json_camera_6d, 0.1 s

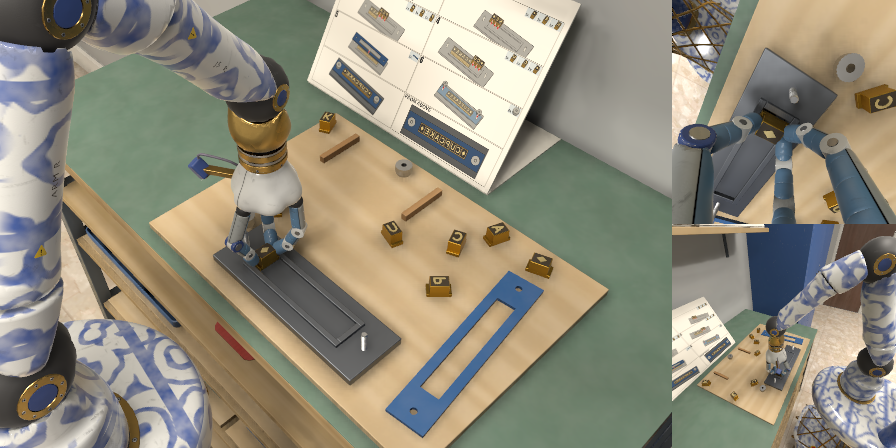R -87 26 982, 1 71 71, 72 -50 49, 17, tips 0 -34 147, 6 4 146, -7 4 146. Base. Camera 778, -2 -69 -72
{"arm": {"position": [-0.087, 0.026, 0.982], "rotation": [-0.696, -0.504, 0.511, 0.718, -0.498, 0.487], "gripper": 0.017, "thumb": [0.000, -0.034, 0.147], "index": [0.006, 0.004, 0.146], "middle": [-0.007, 0.004, 0.146]}, "base": [0.000, 0.000, 0.000]}

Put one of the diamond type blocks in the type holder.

{"arm": {"position": [-0.088, 0.028, 0.985], "rotation": [-0.695, -0.505, 0.511, 0.719, -0.498, 0.485], "gripper": 0.002, "thumb": [0.000, -0.027, 0.145], "index": [0.002, -0.001, 0.143], "middle": [-0.004, 0.000, 0.144]}, "base": [0.000, 0.000, 0.000]}
